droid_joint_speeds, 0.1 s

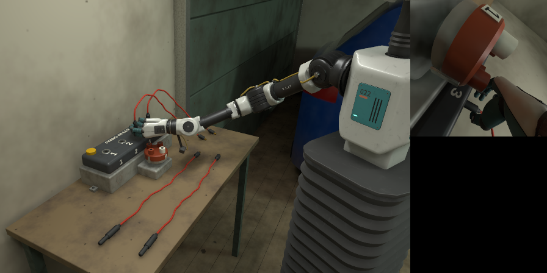R joints -7 56 60 -86 -24 66, 434 -726 982, 25 -96 -8, 97 25 3, 32, tips 15 23 124, 24 70 125, 6 70 125, -10 40 66, -21 39 60. Torso joints 409. Base. Camera 874 400 1567, -50 -73 -47, -83 56 3

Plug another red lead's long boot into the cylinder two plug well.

[-0.01, -0.23, 0.53, 1.23, -0.31, -1.10, 0.67, 0.000, 0.000, 0.000, 0.000, 0.000, 0.000, 0.000, 0.000, 0.000, 0.000, 0.000, 0.000, 0.000, 0.000, 0.000, 0.000, 0.000, 0.000, 0.00]
